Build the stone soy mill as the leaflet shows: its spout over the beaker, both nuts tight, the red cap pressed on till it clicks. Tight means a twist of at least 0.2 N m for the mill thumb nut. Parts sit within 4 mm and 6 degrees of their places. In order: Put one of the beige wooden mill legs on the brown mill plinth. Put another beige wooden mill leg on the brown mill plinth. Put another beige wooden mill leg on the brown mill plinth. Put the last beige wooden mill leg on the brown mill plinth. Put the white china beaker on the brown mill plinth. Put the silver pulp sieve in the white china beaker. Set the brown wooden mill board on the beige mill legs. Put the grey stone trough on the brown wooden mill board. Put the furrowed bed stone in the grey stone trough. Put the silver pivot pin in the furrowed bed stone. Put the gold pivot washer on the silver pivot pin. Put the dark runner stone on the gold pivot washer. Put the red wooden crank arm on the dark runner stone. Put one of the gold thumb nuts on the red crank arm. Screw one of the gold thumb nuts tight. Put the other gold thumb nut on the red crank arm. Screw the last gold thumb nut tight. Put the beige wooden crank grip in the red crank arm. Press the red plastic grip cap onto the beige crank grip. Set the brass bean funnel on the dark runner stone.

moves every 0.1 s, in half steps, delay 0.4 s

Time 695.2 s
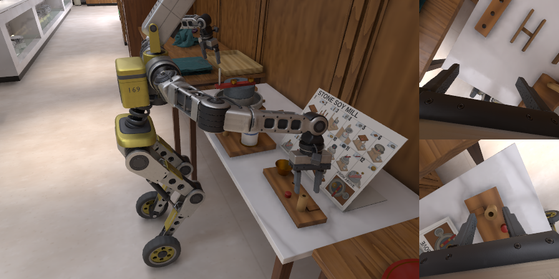C532 R573648408502597474400501496050e500585419 L502612634520597516561500421110e429569661

R500514500
hold
hold
R500498500500500500460
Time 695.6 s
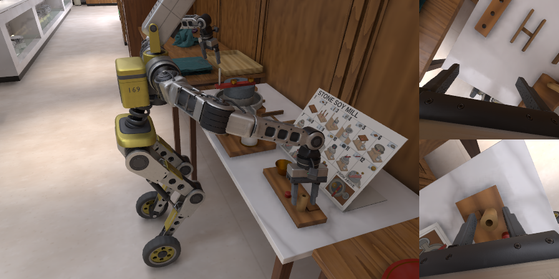C532 R573660408501597474400500495050e503587421 L502612634520597516561500421110e429569661

R500500500500500500460
R500500500500500500465
hold
hold
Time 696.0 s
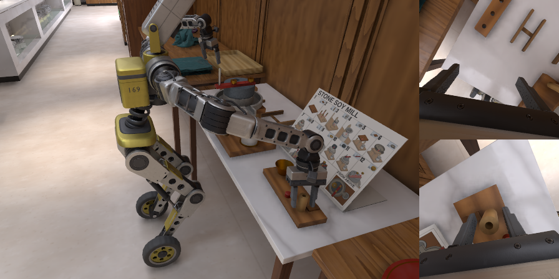C532 R573661408501597474400500496050e503587421 L502612634520597516561500421110e429569661

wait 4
R500478500
R500454506500496500500
R499442537500476500500
R502440572500454500500
R501442591498440501500
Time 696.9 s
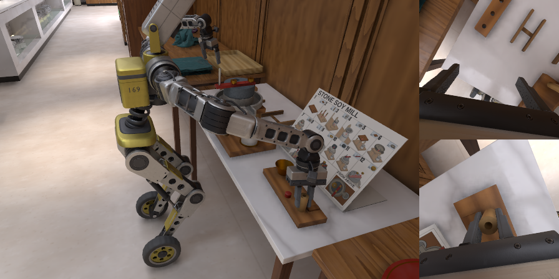C532 R573661408501597474400500496025e503587421 L502612634520597516561500421110e429569661

R501446597500434500500
R498450596500432500500
R495454590501432502500
R493456583501432502500
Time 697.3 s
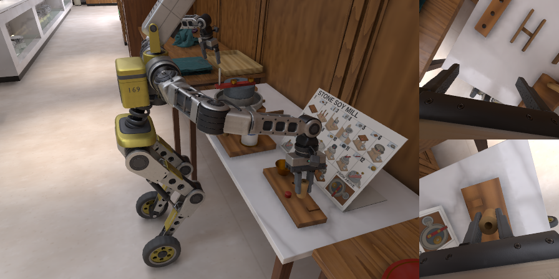C532 R573650416506597475403500477025e499586418 L502612634520597516561500421110e429569661

R490458579502432501500
R487458578502434499500
R484458574500434500500
R482458573500432500500
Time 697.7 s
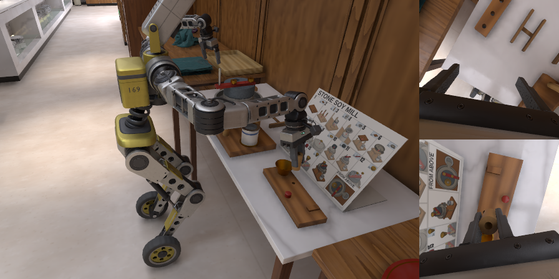C532 R573640434517596479422500437025e497586417 L502612634520597516561500421110e429569661

R480458572501432502500
R475458571501432502500e508480508
R473460571502432499500
R471458570502432499500
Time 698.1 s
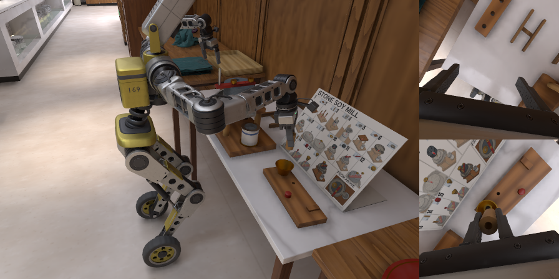C532 R570629454525596492470499405025e497585418 L502612634520597516561500421110e429569661

R468460566501432502500
R465458565500432500500
R463458564500432500500
R460458562501432502500
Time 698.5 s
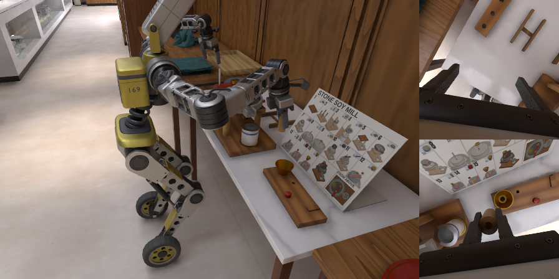C532 R565619470526597505522500402025e499581419 L502612634520597516561500421110e429569661

R459458563501432502500
R454458560500432500500e518470520
R451458558500432500500
R449458557500434500500
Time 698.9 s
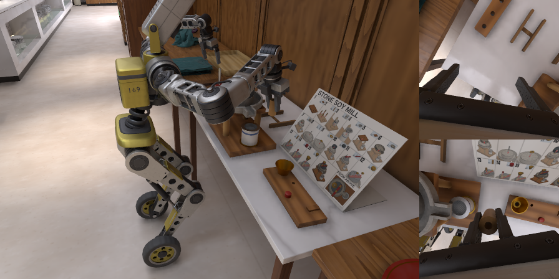C532 R557610484519597517568499426025e502577421 L502612634520597516561500421110e429569661

R448460555501434502500
R446458554501432502500
R441458553501432502500
R437456552500432500500e521464540
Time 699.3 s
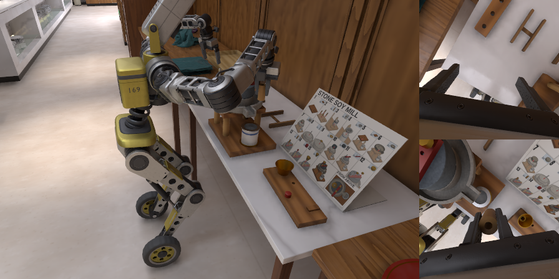C532 R548602496510597524593499464025e507571426 L502612634520597516561500421110e429569661

R433456551500432500500e520460544
R427454554502434501500e522460552
R423456553501440502500e521462557
R431470545500458500500e512468546
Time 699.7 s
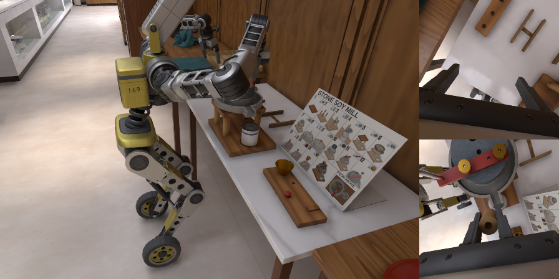C532 R535591510494597525598500521025e513565434 L502612634520597516561500421110e429569661

R445486535500480500500
R470496518501494502500
hold
hold
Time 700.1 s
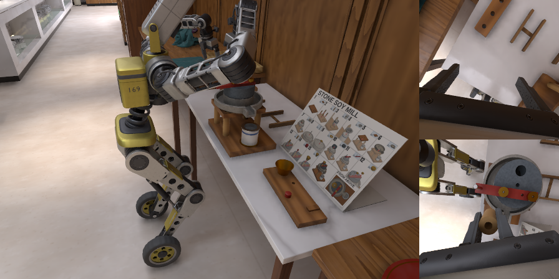C532 R519581522483597519575500566025e517556445 L502612634520597516561500421110e429569661

hold
hold
R490502511497500495500
R483504521496500491500
